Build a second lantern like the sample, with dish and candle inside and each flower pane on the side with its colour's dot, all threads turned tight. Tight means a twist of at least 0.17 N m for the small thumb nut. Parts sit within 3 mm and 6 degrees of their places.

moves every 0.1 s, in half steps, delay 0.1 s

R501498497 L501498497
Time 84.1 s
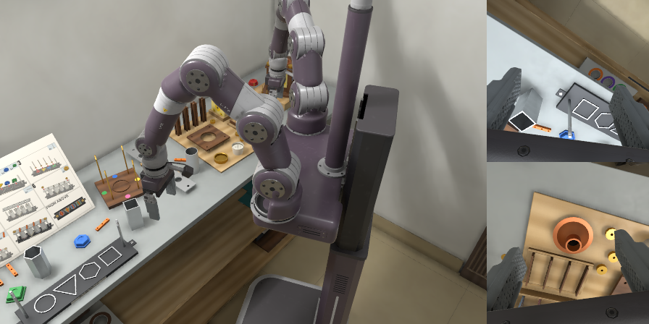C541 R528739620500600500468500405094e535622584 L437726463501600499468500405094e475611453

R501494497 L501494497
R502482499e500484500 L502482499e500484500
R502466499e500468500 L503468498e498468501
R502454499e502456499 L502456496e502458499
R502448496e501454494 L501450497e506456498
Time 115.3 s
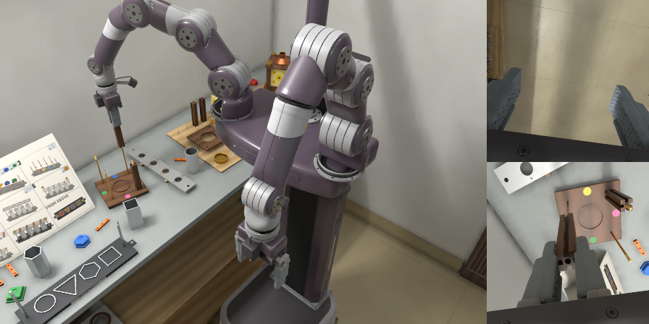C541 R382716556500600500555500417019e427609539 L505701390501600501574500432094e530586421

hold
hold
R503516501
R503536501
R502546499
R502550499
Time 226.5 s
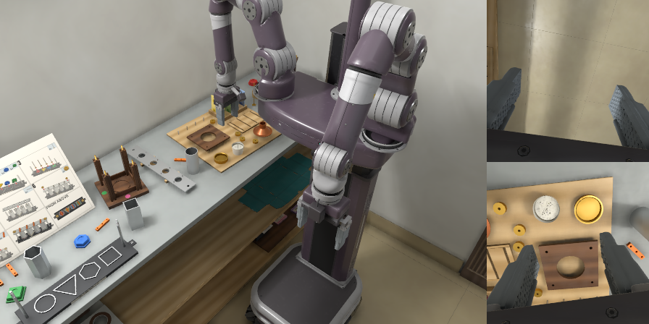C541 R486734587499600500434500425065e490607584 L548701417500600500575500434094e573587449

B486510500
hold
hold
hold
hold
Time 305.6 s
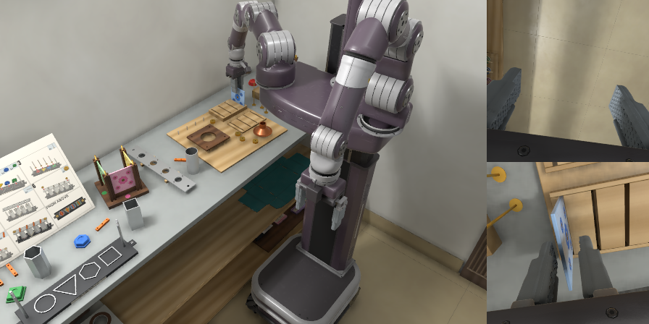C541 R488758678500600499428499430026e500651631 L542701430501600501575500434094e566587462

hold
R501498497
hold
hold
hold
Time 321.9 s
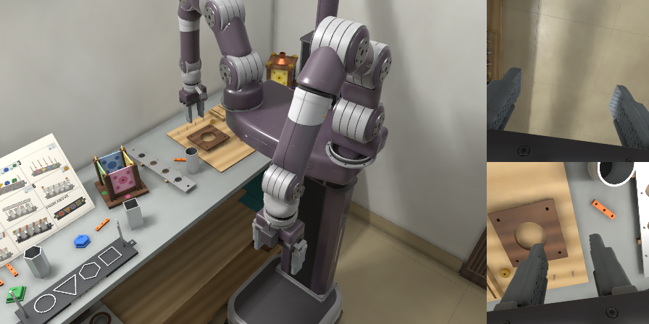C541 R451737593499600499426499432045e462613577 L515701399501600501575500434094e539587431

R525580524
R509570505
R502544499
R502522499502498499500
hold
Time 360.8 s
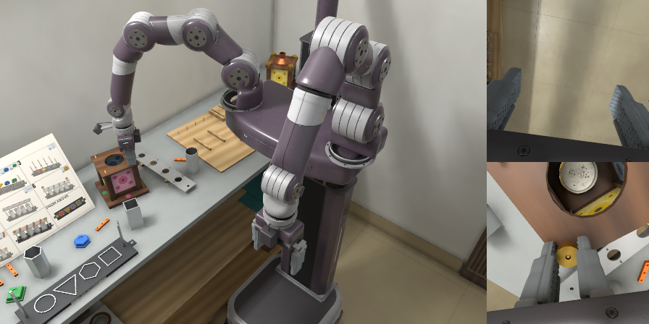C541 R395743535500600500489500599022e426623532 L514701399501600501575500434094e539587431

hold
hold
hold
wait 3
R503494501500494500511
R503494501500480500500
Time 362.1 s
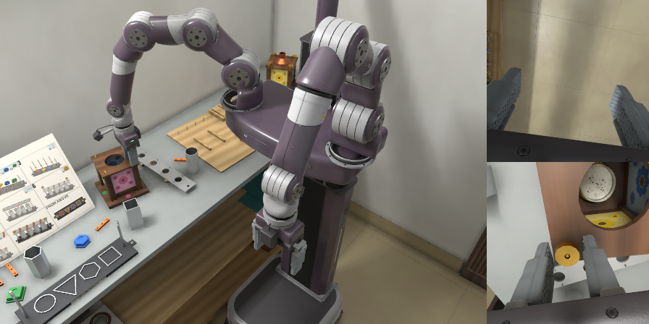C541 R395743535500600500424500565033e426623532 L514701399501600501575500434094e539587431

R503498501498386501500
R504498500498384501500
R504498500500384500500
R502498499500386500500
R502498499500386500500
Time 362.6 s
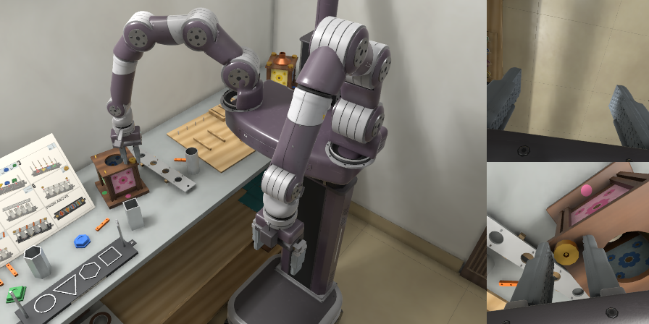C541 R396743535500600500408500462033e426623532 L514701399501600501575500434094e539587431

R503498501500384500500
R503496501500386500500
R503496501500386500500
R504498500500386500500
R504498500500384500500
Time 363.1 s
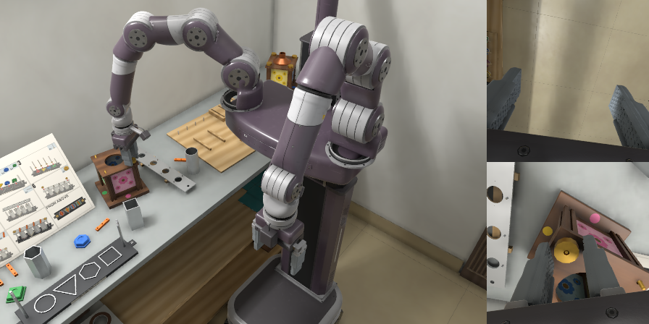C541 R395743535500600500493500400033e426623532 L514701399501600501575500434094e539587431

R503498501500386500500
R502498499500386500500
R503498501500386500500
R503498501498384501500
R503496501498384501500
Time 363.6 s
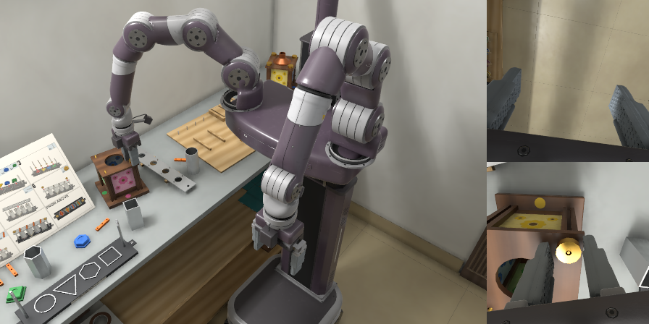C541 R395743535500600500586500449033e426623532 L514701399501600501575500434094e539587431

R503496501501386502500
R503498501501386502500
R502498499500386500500
R502498499500386500500
R504498500500386500500
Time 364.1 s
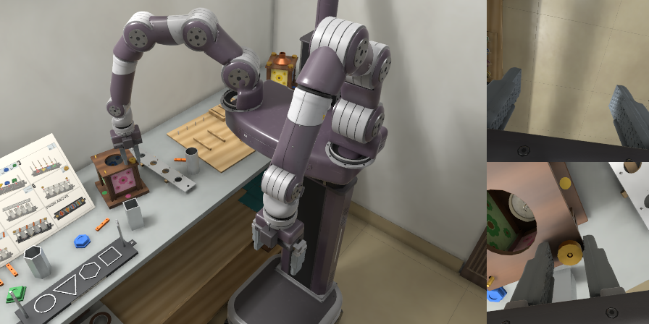C541 R395743535500600500584500554033e426623532 L514701399501600501575500434094e539587431

R504498500500392500500
R503498501498434501500
R503498501499478503500
hold
R502496499500500500500
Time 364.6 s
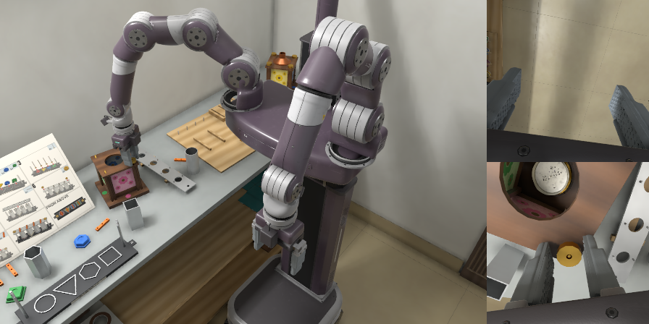C541 R395743535500600500536500593033e426623532 L514701399501600501575500434094e539587431

hold
R503498501
hold
hold
hold
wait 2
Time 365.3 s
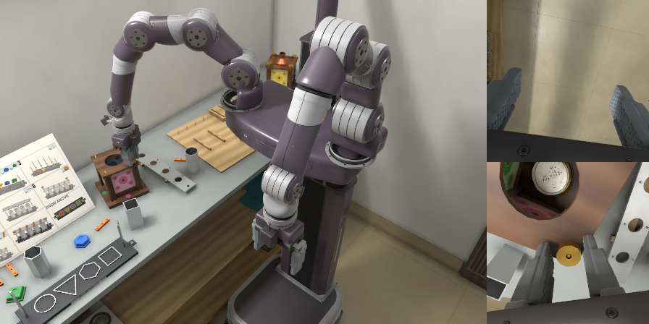C541 R395743535500600500537500593033e426623532 L514701399501600501575500434094e539587431

R503500501500550500467
R503500501500600500500
R504498498500616500500
R502498499500616500500
R502498499500616500500
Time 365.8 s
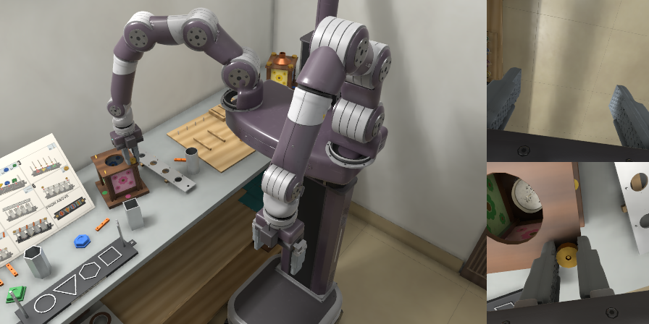C541 R396743535500600500593500536022e426623532 L515701399501600501575500434094e539587431

R499498498500616500500
R499498498500616500500
R498498501500614500500
R498498501500618500500
R496498502500616500500
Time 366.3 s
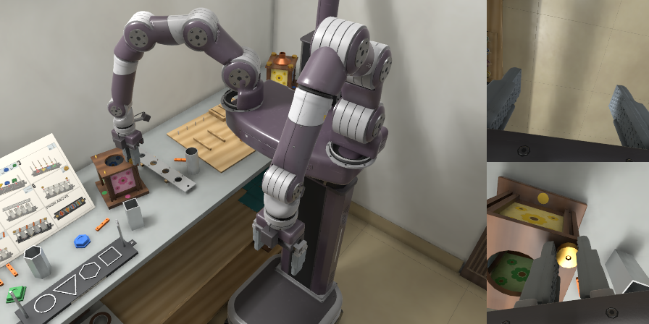C541 R396743535500600500574500433022e426623532 L515701399501600501575500434094e539587431

R496500502500616500500
R495500503500616500500
R494498501500616500500
R492500502501616502500
R495500503501616502500
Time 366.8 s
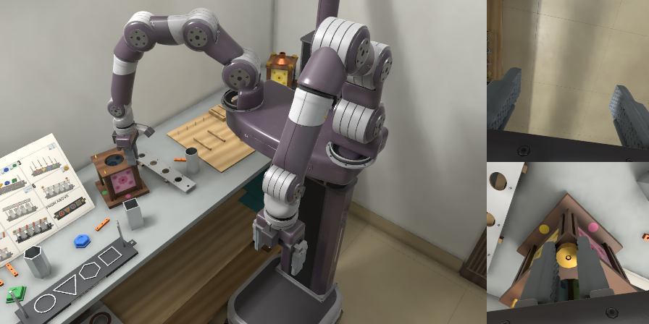C541 R396743535501600500472500404022e426623532 L515701399501600501575500434094e539587431

R495500503501616502500
R495498503501616502500
R496498502501616502500
R496498502501616502500
R498498501501616502500
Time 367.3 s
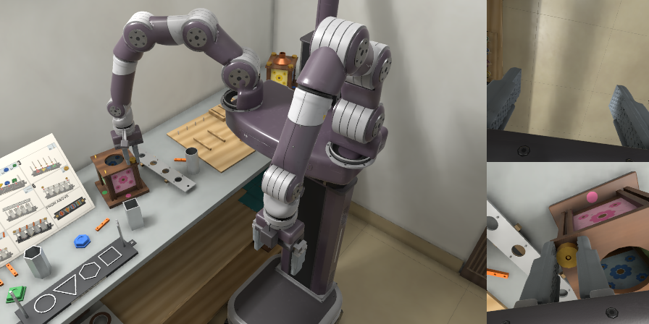C541 R396743535501600500401500483022e426623532 L515701399501600501575500434094e539587431

R498498501501616502500
R500498500501616502500
R500498500500618500500
R502498499500616500500
R502498499502614499500
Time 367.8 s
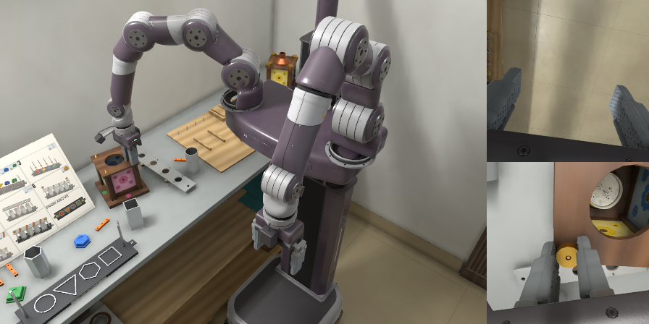C541 R395743535500600500442500582022e426623532 L514701399501600501575500434094e539587431

R504498498502608499500
R504498498500568500500
R502498499500522500500
hold
hold
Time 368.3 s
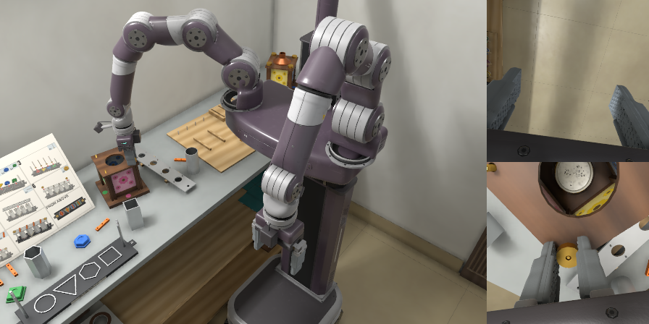C541 R395743535500600500490500600022e426623532 L515701399501600501575500434094e539587431

R502498499500494500511
R502498499500480500500
R502498499500440500500
R504498500498404501500
R505498502498386501500
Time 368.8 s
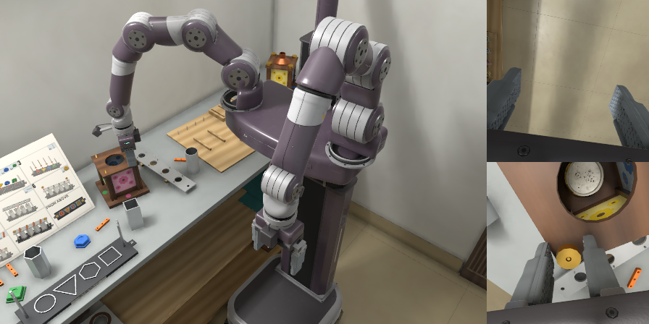C541 R395743535500600500450500586033e426623532 L514701399501600501575500434094e539587431

R504496503501384502500
R503496501501384502500
R504498498500386500500
R502498499499386498500
R503498501500386500500
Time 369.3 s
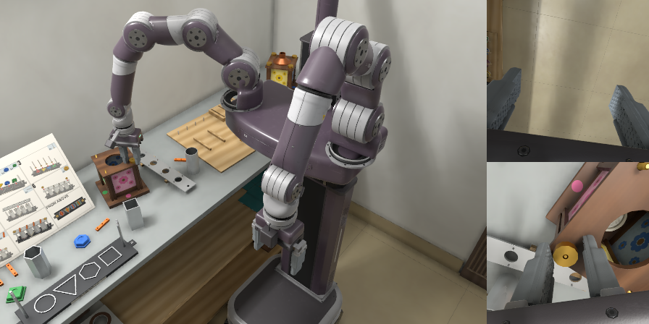C541 R395743535500600500400500493033e426623532 L514701399501600501575500434094e539587431

R503498501500386500500
R503498501500384500500
R503498501500384500500
R504498500500384500500
R504498498500386500500
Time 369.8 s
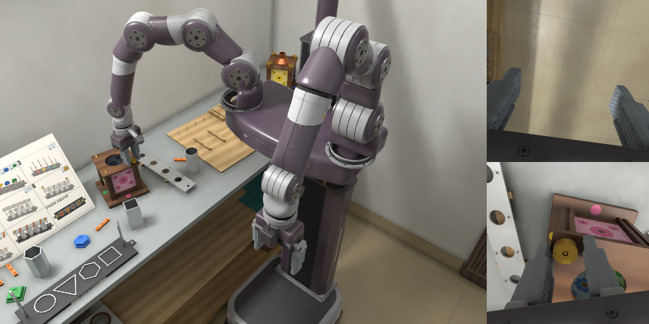C541 R396743535500600500461500408033e426623532 L514701399501600501575500434094e539587431

R502498499500384500500
R503498501500386500500
R503496501500384500500
R503496501500386500500
R503498501500386500500
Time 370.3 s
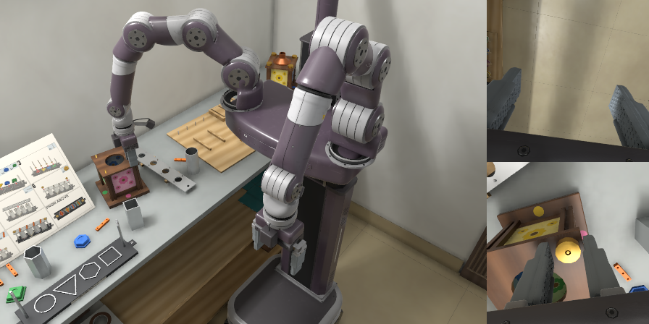C541 R395743535500600500565500424033e426623532 L514701399501600501575500434094e539587431

R503498501500384500500
R502498499500384500500
R502498499500386500500
R503498501498386501500
R504496500498386501500
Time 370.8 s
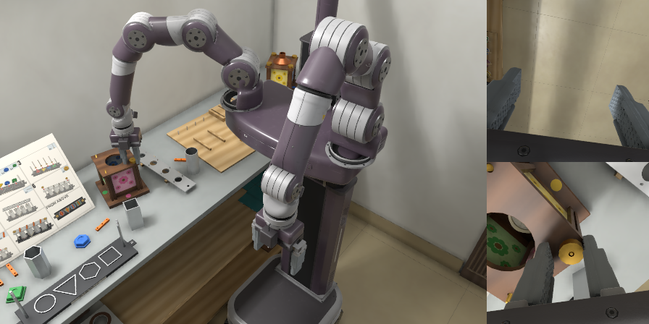C541 R395743535501600500597500525033e426623532 L514701399501600501575500434094e539587431

R504496500501384502500
R503498501501384502500
R503498501500392500500
R503498501500436500500
hold
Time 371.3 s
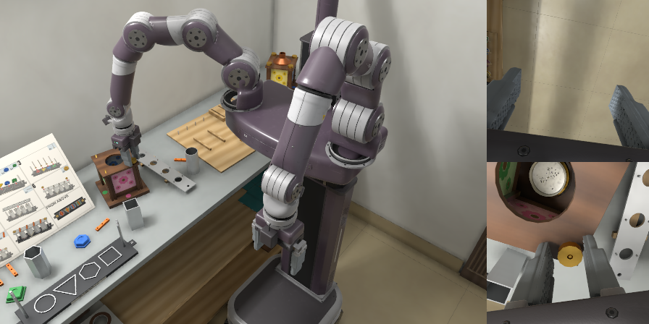C541 R395743535500600500536500593033e426623532 L514701399501600501575500434094e539587431

R503498501498498501500
hold
hold
R502498499500512500467
R502498499500524500500
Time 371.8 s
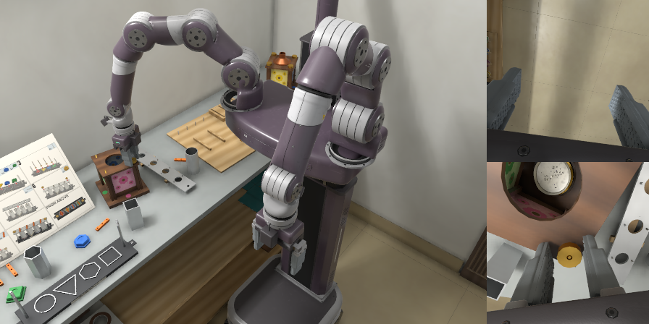C541 R395743535500600500538500592031e426623532 L514701399501600501575500434094e539587431

R502498499500530500500
R502500499501536502500
R500500500501552502500
R500500500500568500500
R500500500500574500500
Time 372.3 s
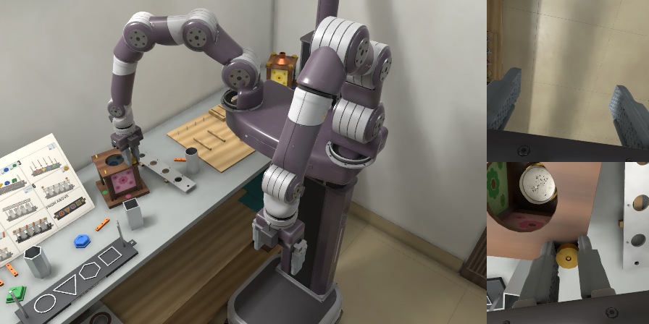C541 R396743535500600500574500567023e426623532 L515701399501600501575500434094e539587431

R499500498500576500500
R499498498500574500500
R499498498500576500500
R497500499500576500500
R497500499500576500500
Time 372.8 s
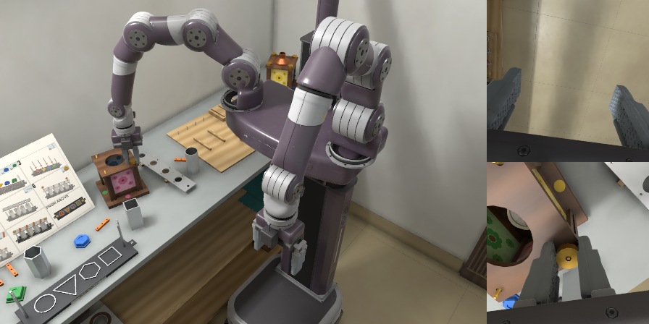C541 R396743535500600500600500502023e426623532 L515701399501600501575500434094e539587431

R496498502501576502500
R496498502501576502500
R496498502501576502500
R496500502501576502500
R495500503500574500500
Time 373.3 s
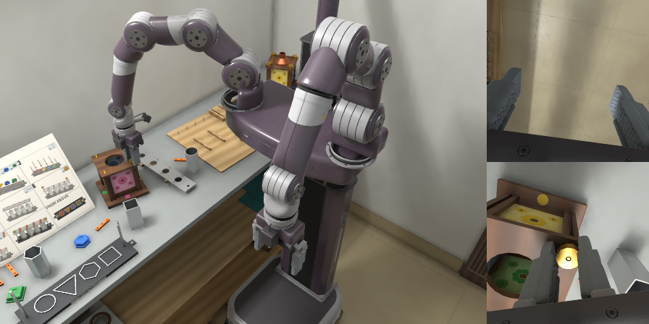C541 R396743535500600500576500435023e426623532 L515701399501600501575500434094e539587431

R495498503500576500500
R495500503501576502500
R496500502501576502500
R495498503501574502500
R495498503501576502500
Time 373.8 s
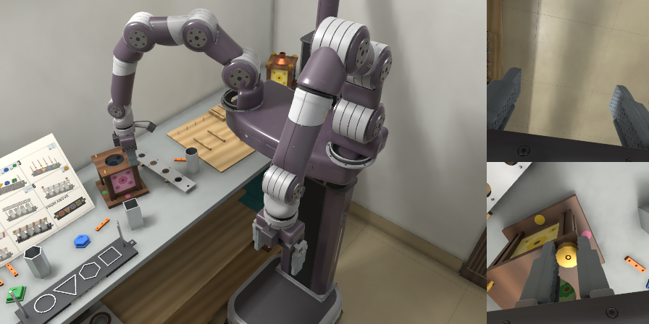C541 R396743535501600500515500401022e426623532 L515701399501600501575500434094e539587431

R496500502501576502500
R496500502501576502500
R495500503501574502500
R495498503501574502500
R495498503501576502500
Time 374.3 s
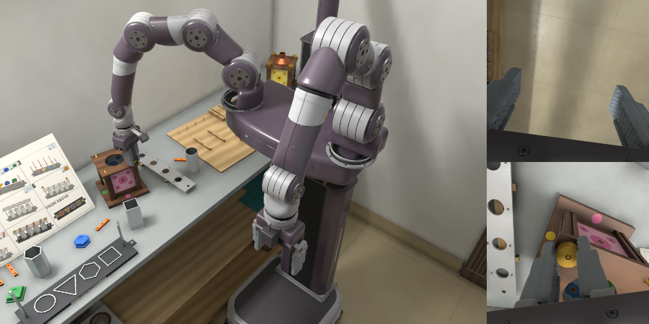C541 R396743535501600500446500416022e426623532 L515701399501600501575500434094e539587431

R496498502501576502500
R496500502501578502500
R497498504501574502500
R497498504501554502500
R503500501500486500500
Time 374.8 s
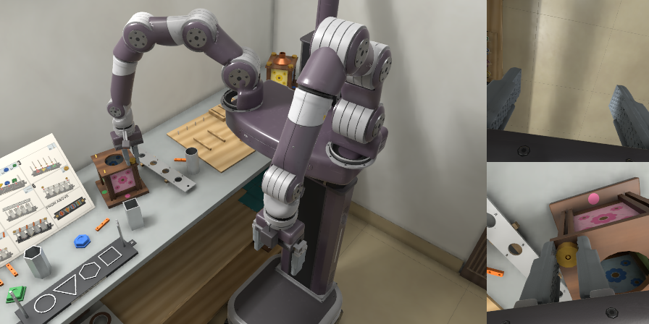C541 R395743535500600499407500464022e426623532 L514701399501600501575500434094e539587431

hold
hold
hold
hold
hold
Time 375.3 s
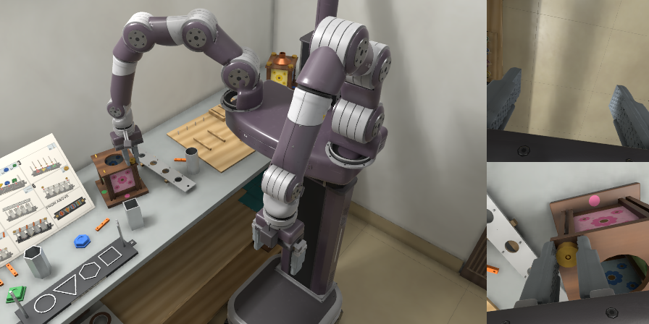C541 R396743535500600499412500452022e426623532 L514701399501600501575500434094e539587431

R505498502500514500500
R505500502500526500500
R505500502500520500500
hold
hold
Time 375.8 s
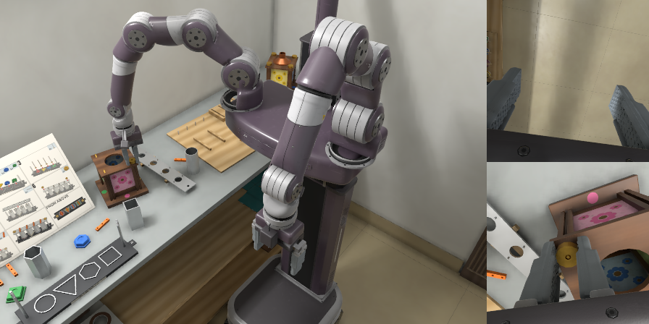C541 R396743535500600499408500462022e426623532 L514701399501600501575500434094e540587431

R503498501500500500500
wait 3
R503498501500500500515
R503498501500502500500
R504498500500504500500
R504498500
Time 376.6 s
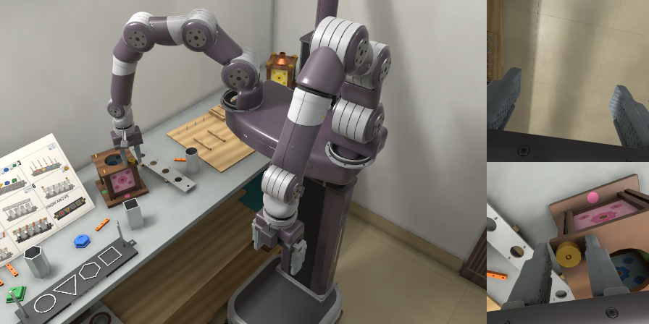C541 R396743535500600499407500463037e426623532 L514701399501600501575500434094e539587431

hold
R503484501
R504468503
R522460518500494500500
R545456538500488500500
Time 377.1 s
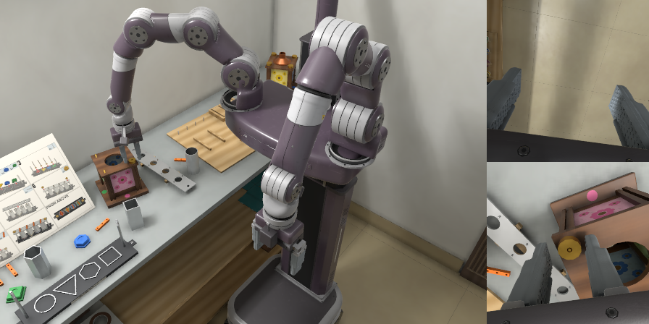C541 R398738536500600499408500461037e428618533 L514701399501600501575500434094e539587431

R566468559500482500500
R582486573501478497500
R588496580501476497500
R589500579502474499500
R589500579502476499500
